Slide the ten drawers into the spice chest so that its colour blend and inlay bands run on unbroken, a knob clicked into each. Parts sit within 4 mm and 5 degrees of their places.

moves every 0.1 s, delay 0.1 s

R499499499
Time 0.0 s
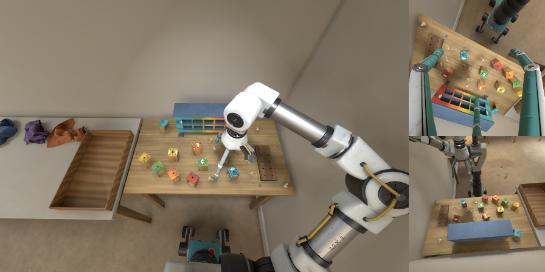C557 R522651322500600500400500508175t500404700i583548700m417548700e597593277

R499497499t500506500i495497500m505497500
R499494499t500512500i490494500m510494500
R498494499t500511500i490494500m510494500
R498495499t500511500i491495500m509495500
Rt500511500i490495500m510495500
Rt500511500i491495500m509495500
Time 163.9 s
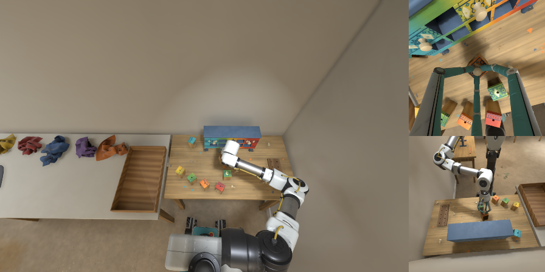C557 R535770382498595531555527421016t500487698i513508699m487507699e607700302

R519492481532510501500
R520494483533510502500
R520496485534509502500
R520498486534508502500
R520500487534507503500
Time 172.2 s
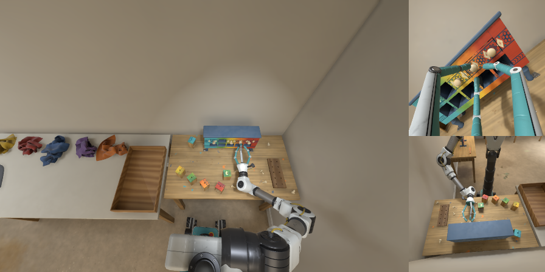C556 R567765399508501600531595496035t500476699i521512699m480512699e613717273

R514507479472514488500e510492492
R515509480469514488500e506493499
R515510481468513488500
R516511482467512489500
R516511483466510489500
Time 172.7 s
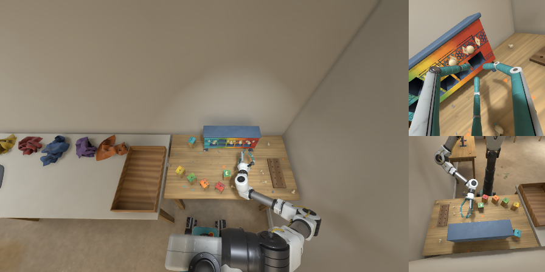C556 R575771390531538587540578452035t500476699i521512699m480512699e616715270

R516511483465509490500
R516511484464508491500
R516512484464508493500
R517512485464507494500
R518513485464507495500
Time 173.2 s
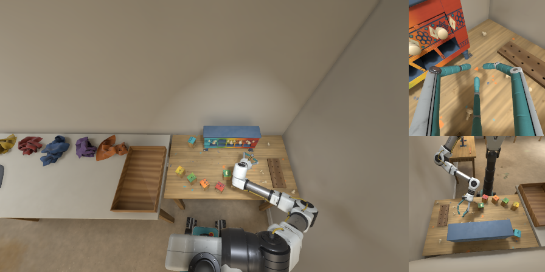C556 R585779381547570553540537416035t500476699i521512699m480512699e614712279

R519513486463506497500
R519514486463506498500
R519514487465505500500
R519516487467504501500e484488531
R518517488472503502500e488484529
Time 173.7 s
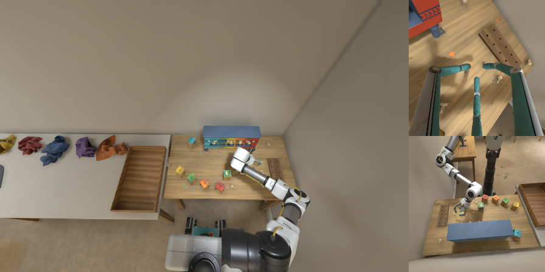C557 R594786372553585507533487406035t500476699i521512699m480512699e608709292

R517516489478503502500e491482525
R513514491485502502500e494486518
R510510494492502501500e498489511
R505507496e500494506
R502503498
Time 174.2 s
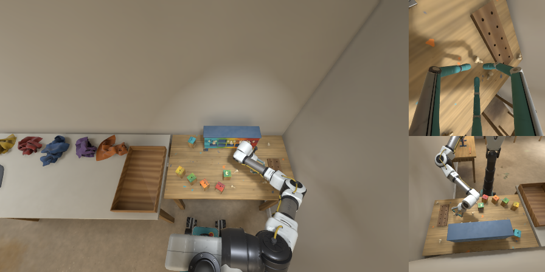C557 R600793366551584482530463412035t500476699i521512699m480512699e604703302

R500500498500500500500
hold
hold
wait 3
R502501500t500501500i499500500m501500500
R504504501t500506498i492496498m507496498
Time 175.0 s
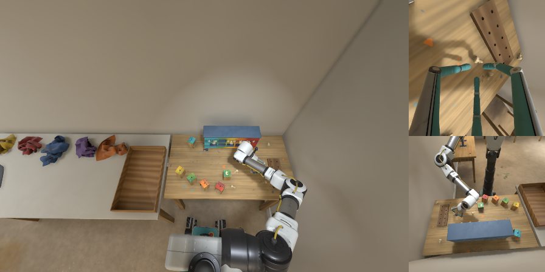C557 R601794366551584482530463412035t500476699i521512699m480512699e604702302

R509509502500499500500t500502500i499499500m501499500
R512514502t500504499i495497499m505497499
R515517501t500511497i487493496m513493496
R515518501500499500500t500499501i502501501m498501501
R513516499
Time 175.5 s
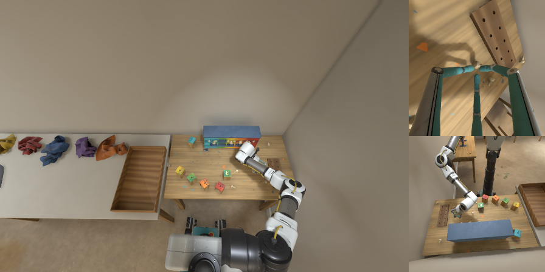C557 R605799367551584482531463413010t500487697i509505696m491505696e603703302

R510514498
R507510497
R504507498t500499500
R502503498
hold
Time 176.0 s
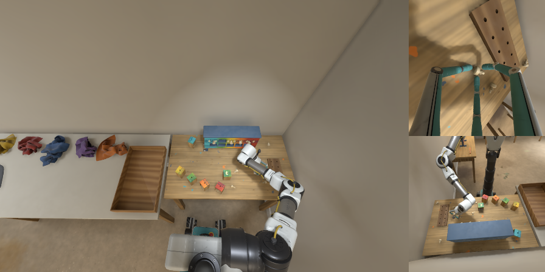C557 R609804367551584482532463413028t500481699i518511699m482510699e603705302

Rt500497501
R501501498500500500500
Rt500496501
hold
Rt500503501i495497500m504498500
Rt500509501i491495500m509495500
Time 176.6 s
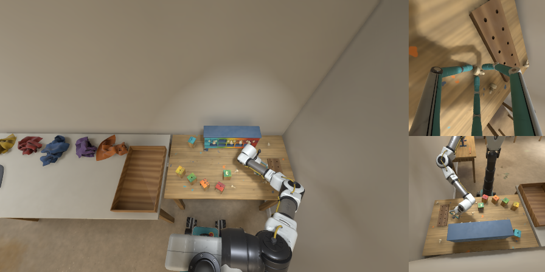C556 R610804367551585483532463413028t500481698i518510699m482510699e604705302

Rt500509501i490495500m510494500
Rt500502499i495497498m505497498
Rt500504497i490493495m509494496
R499500498t500505497
Rt500506498i492494497m507495497
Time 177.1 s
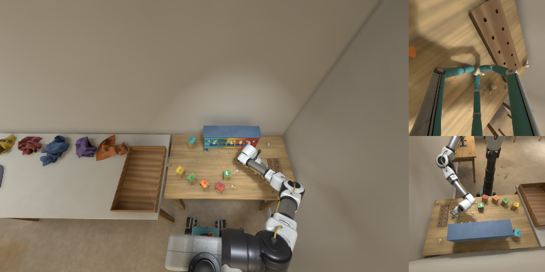C557 R610805367551584483532463413014t500486699i511507699m489508699e603705301

Ri494494497
Rm505494497
hold
hold
R497496500i495494498
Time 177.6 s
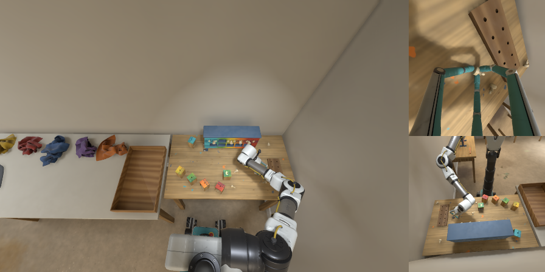C557 R610805367551584483532463413014t500486698i511507698m489507698e603705301

R495493500
R489486501501500501500t500505499i497494499m503495499
R483480501502500501500i499496499m501496499
R470473501505500504500
R458469499507501506500t500506498
